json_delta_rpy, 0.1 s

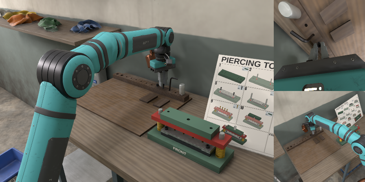R 915 -132 62, 0 0 -100, -78 63 0, 12. Base. Camera -111 -486 572, 81 39 -45, 40 -91 -6

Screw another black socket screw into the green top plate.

{"arm": {"position": {"x": -0.3, "y": -0.3, "z": 15.5}, "grip": 0.00}}
